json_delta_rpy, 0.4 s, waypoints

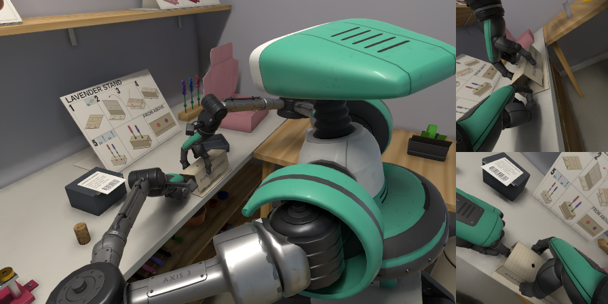R 500 -116 56, -23 1 -97, 97 -3 -23, 61, tips 15 10 125, 24 87 126, 7 86 125, -10 42 57, -22 42 52. L 502 -4 0, 4 -15 -99, -29 94 -16, 0, tips 32 -78 94, 29 -110 121, 6 -40 64, -10 -37 59, -22 -37 55. Base. Camera 45 533 556, 41 -77 -49, -89 -47 -2

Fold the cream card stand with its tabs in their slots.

{"right": {"position": {"x": -3.9, "y": 1.6, "z": -11.1}, "rotation": {"roll": -0.3, "pitch": -8.7, "yaw": -0.6}, "grip": 0.46, "thumb": {"thumb_x": 0.0, "thumb_y": 17.0, "thumb_z": -2.0}, "index": {"index_x": -1.0, "index_y": -12.0, "index_z": -1.0}, "middle": {"middle_x": 0.0, "middle_y": -10.8, "middle_z": -1.1}, "ring": {"ring_x": -1.0, "ring_y": 1.0, "ring_z": -1.0}, "little": {"little_x": 0.0, "little_y": 0.0, "little_z": -1.0}}, "left": {"position": {"x": -0.3, "y": 3.7, "z": -13.0}, "rotation": {"roll": 3.0, "pitch": 0.8, "yaw": 0.2}, "thumb": {"thumb_x": 0.0, "thumb_y": 0.1, "thumb_z": 0.0}, "index": {"index_x": -3.6, "index_y": 19.7, "index_z": 4.9}, "middle": {"middle_x": 0.0, "middle_y": 0.0, "middle_z": -0.1}, "ring": {"ring_x": 0.0, "ring_y": 0.0, "ring_z": -0.2}, "little": {"little_x": 0.4, "little_y": -0.2, "little_z": 0.8}}, "base": {"forward": 0.0, "left": 0.1, "turn_left": 0.0}}
